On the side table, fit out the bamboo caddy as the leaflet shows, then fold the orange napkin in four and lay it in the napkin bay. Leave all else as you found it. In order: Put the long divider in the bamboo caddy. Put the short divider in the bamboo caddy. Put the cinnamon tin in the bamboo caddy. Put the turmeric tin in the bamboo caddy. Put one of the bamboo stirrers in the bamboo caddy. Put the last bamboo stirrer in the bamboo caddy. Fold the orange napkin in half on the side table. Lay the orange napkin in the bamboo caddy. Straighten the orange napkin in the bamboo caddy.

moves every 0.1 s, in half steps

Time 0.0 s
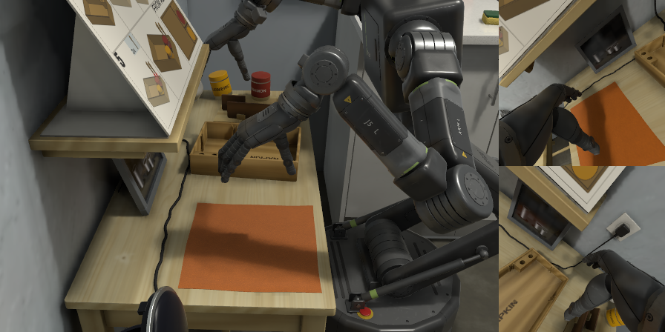C532 R477612530500600500400500499096t515488623i521606624m504606625r487607622l472604602e502571610 L498619436500600500600500501096t515512623i521394624m504394625r487393622l472396602e579620415

R501498503 L501498503
B496503500
B485510499
L504496499 B472520497
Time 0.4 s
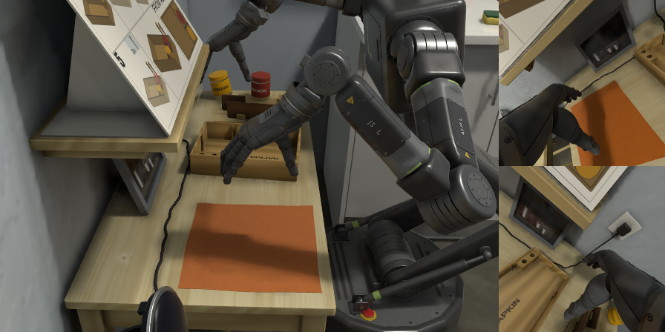C532 R478613530501600500400501499096t515488623i521606624m504606625r487607622l472604602e504571609 L499619436501600500600499501096t515512623i521394624m504394625r487393622l472396602e581620414

B462528496
B457531496
R503498497 B458529496
B466523497
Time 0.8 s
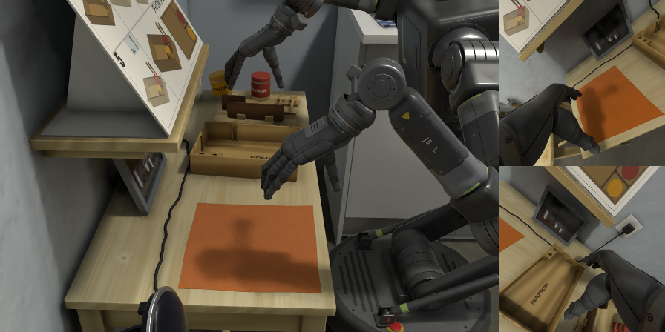C532 R497612518500600501400500500096t515488623i521606624m504606625r487607622l472604602e522571598 L517619423500600501600500500096t515512623i521394624m504394625r487393622l472396602e597620402

B479515498
B492507499
B496510499
B492521498
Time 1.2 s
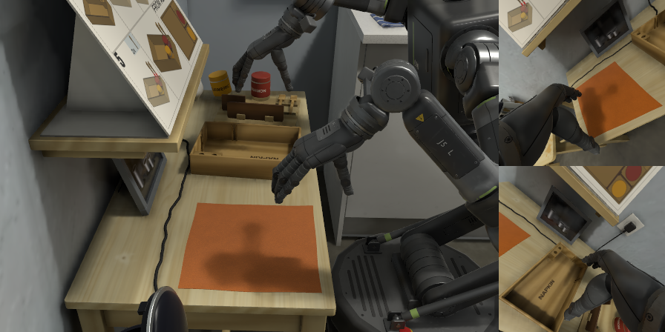C532 R502613515501600499400501501096t515488623i521606624m504606625r487607622l472604602e528571594 L521619420500600499600500499096t515512623i521394624m504394625r487393622l472396602e602619397

B485536496
B480546495
B477552494
B476553494
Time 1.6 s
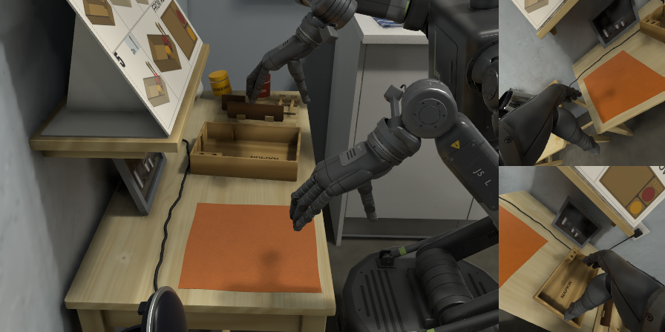C532 R511612495500600500400500502096t515488623i521606624m504606625r487607622l472604602e536571577 L529619400500600500600500498096t515512623i521394624m504394625r487393622l472396602e607620380

B477551494
B481544495
B486533496
B491520498
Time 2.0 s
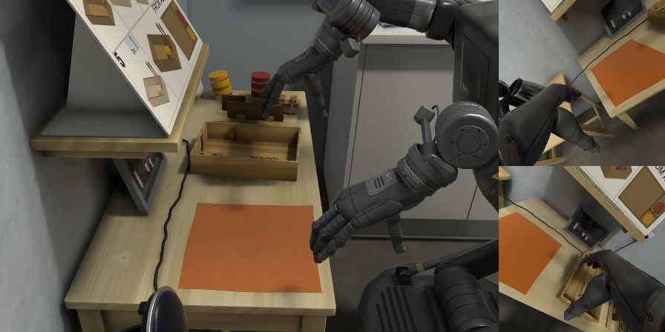C532 R518612480500600501400500504096t515488623i521606624m504606625r487607622l472604602e545571560 L534619385500600501600500497096t515512623i521394624m504394625r487393622l472396602e613620361

hold
hold
hold
hold
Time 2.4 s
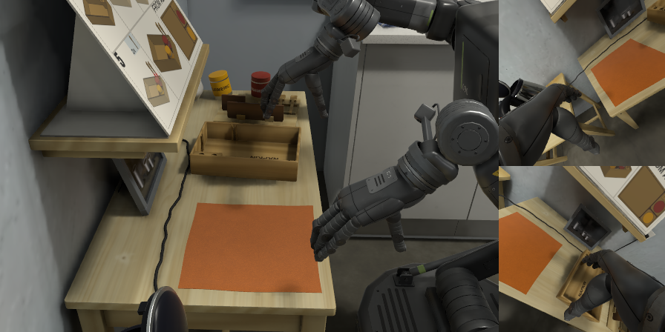C532 R518613480500600500400500504096t515488623i521606624m504606625r487607622l472604602e546571559 L534619385500600500600500496096t515512623i521394624m504394625r487393622l472396602e614619359

hold
hold
hold
hold
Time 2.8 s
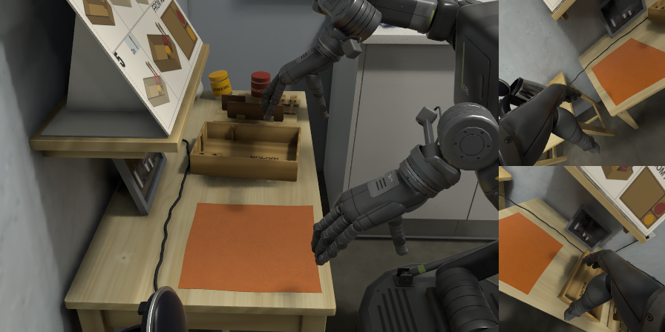C532 R518612479500600500400500504096t515488623i521606624m504606625r487607622l472604602e546571558 L535619384500600500600500497096t515512623i521394624m504394625r487393622l472396602e614620359

hold
hold
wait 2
Rr500497501
Ri501500500m501500500r500476499l501488505
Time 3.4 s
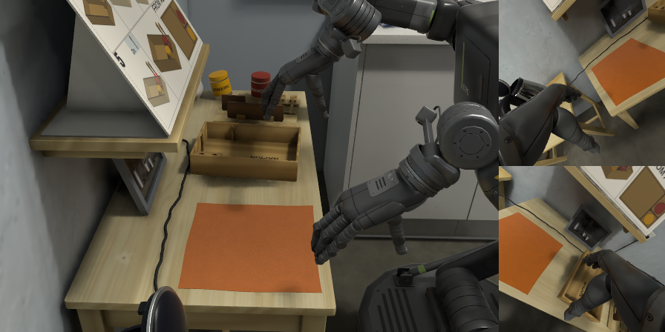C532 R518612479500600500400500504096t515488623i521606624m504606625r487604622l472604602e546571558 L534619384500600500600500497096t515512623i521394624m504394625r487393622l472396602e614620359

Ri502500500m502500500r501442481l505457504
Ri502500500r502441455l507438480
Rr503463451l505451456
Rl503479459
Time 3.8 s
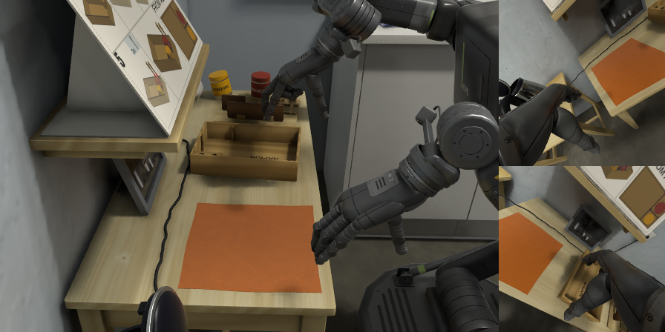C532 R518612479500600500400500504096t515488623i523606624m506606625r490540576l479538574e546571558 L534619384500600500600500497096t515512623i521394624m504394625r487393622l472396602e614620359

hold
Rr500500497l500501492
R500498506500502500500t500503501i500493501m500496500r500501495l500501495
R498502516498508501500t500509501i500488501m500491500
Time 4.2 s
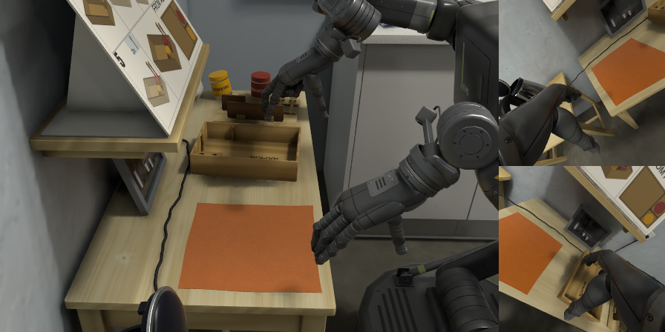C532 R518612479500600500400500504096t515489624i523601625m506604625r490540568l479539560e546571558 L534619384500600500600500497096t515512623i521394624m504394625r487393622l472396602e614620359

R495506532496516505500t500511501i501486500m500488500
R491510547493526509500t500512500i501488500m500488500
R487512561493534510500t500511500i500488500m500488500
R485514567491538510500t500512500i500487500m500488500e509502542
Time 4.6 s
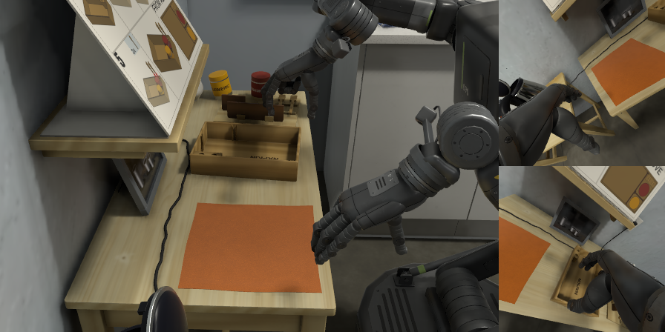C532 R515615488495600496403495522066t515505624i524584625m506588625r490540566l479539559e547572563 L534619384500600500600500497096t515512623i521394624m504394625r487393622l472396602e614620359

R485514568491538510500t500514500i500488500m501488500e513488543
R484514570491538510500t500512500i500488500m501488500e514488539
R484514570492540512500t500510500i500490500m500488500e515480535
R484516570492540512500t500510500i500495500m500489500e514486533
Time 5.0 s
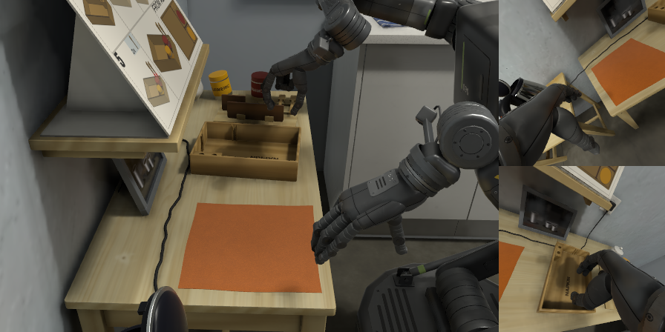C532 R512618501486599493412491547037t515519624i524569625m506573625r490540566l479539559e549571571 L534619384500600500600500497096t515512623i521394624m504394625r487393622l472396602e614620359

R485514568493538510500t500508500i500497500m500495500e512496530
R485516568491538510500t500503500m500496500e512500530
R485516568491540510500t500499500m500499500e513490527
R485516568490540512500t500506499i500496499m500495499r500500499l500500499e513492527
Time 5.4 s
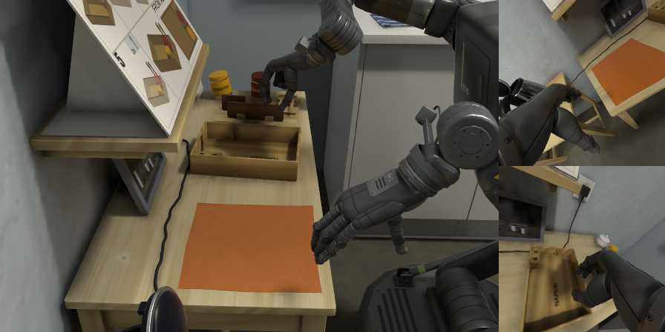C532 R508621514477597492428489568029t515524624i524567625m506568625r490540566l479539559e552569577 L534619384500600500600500497096t515512623i521394624m504394625r487393622l472396602e614620359

R485514568491538510500t500502500i500499500m500499500r499500500l501500500e514486523
R485516568491538510500t500506499i500498500m500497499r500500499e513490520
R485516568493540510500t500499500i500502500m500502500r500500501l500500501e511498522
R485516568492540512500e509510521
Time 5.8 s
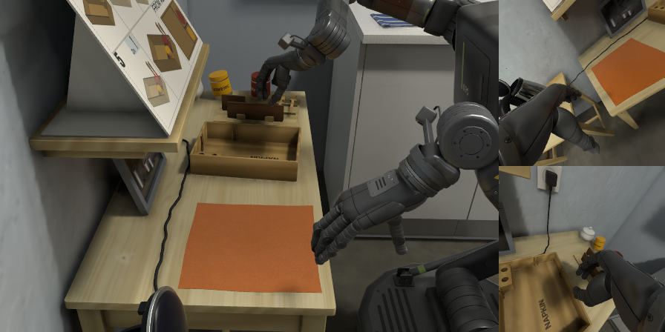C532 R505625527468595493448489585024t515528624i524566625m506566625r490540566l479539559e555568582 L534619384500600500600500497096t515512623i521394624m504394625r487393622l472396602e614620359

R483516568492540512500e509504519
R483516568491540510500e512492518
R483514568491540510500
R485514568491538510500
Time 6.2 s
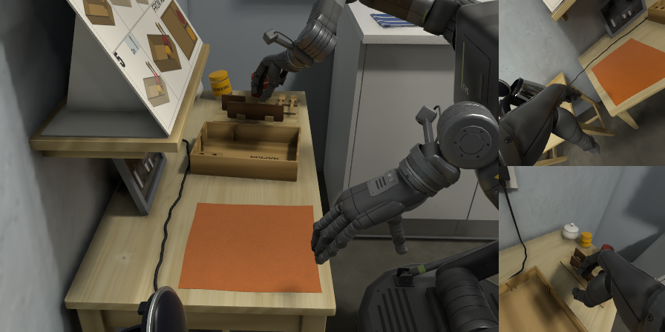C532 R501628540460592497473491596026t515526624i524567625m507568625r490540567l478539560e557568586 L535619384500600500600500497096t515512623i521394624m504394625r487393622l472396602e614620359

R485518568491538510500
R485516568490540512500
R484516564492540512500
R485520562493538510500
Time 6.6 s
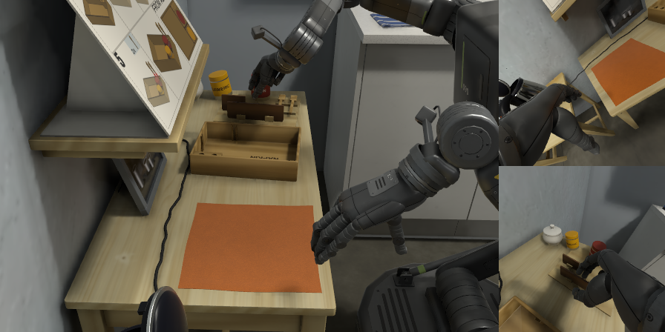C532 R498631551455589502496495600026t515526624i524567625m507568625r490540567l478539560e558572590 L534619384500600500600500497096t515512623i521394624m504394625r487393622l472396602e614620359

R487522554493534510500
R492520543493526509500
R494514529496518505500
R498506516497510503500
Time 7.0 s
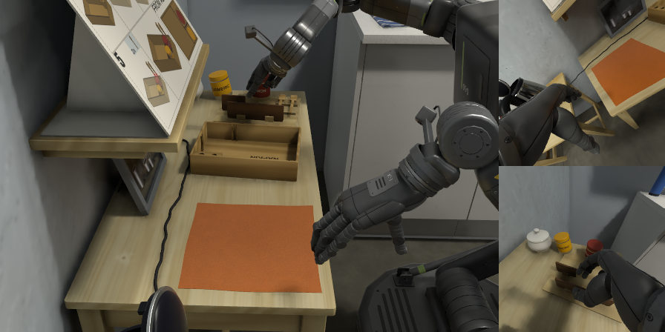C532 R495635560451587508515500599026t515526624i524567625m507568625r490540567l478539560e559575592 L534619384500600500600500497096t515512623i521394624m504394625r487393622l472396602e614620359

R500502506
hold
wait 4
R502496501
hold
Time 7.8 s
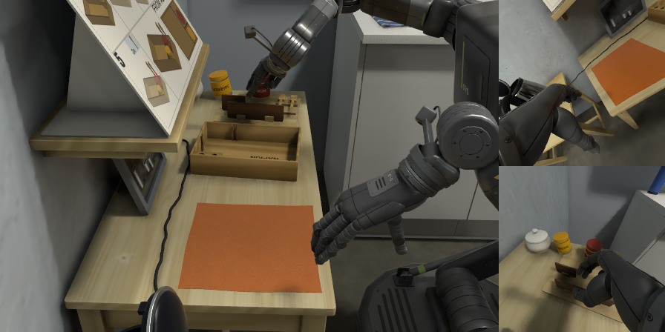C532 R495635560450586508516500599026t515526624i524567625m507568625r490540567l478539560e559576592 L534619384500600500600500497096t515512623i521394624m504394625r487393622l472396602e614620359

R504496501
hold
hold
R501498502
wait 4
E498496
